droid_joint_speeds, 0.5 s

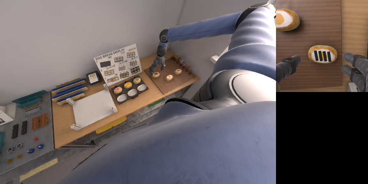R joints 86 72 -112 106 -65 -9 41, 604 -558 90, 0 0 -100, 15 99 0, 94, tips 0 -59 177, 15 58 178, -15 58 178. Torso joints 910. Base. Head -31 60. Camera 113 -44 858, 43 -25 -87, -51 -86 0

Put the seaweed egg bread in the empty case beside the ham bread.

[-0.12, -0.05, -0.01, -0.08, 0.12, -0.03, -0.01, 0.38, 0.000, 0.000, 0.000, 0.000, 0.000, 0.000, 0.000, 0.000, 0.000, 0.000, 0.000, 0.000, 0.000, 0.00, 0.00]
